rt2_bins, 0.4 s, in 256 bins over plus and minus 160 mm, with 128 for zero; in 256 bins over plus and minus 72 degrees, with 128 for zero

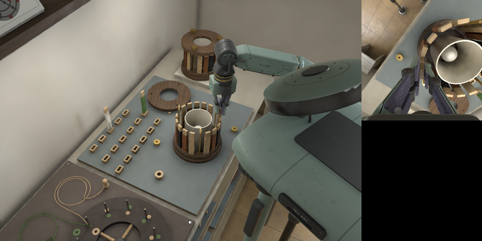R 484 -48 1058, 0 0 -100, 41 91 -1, 7. Base. Camera -141 603 1916, 56 -42 -72, -60 -80 0

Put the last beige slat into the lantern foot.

0 128 128 123 128 128 128 255 128 128 128
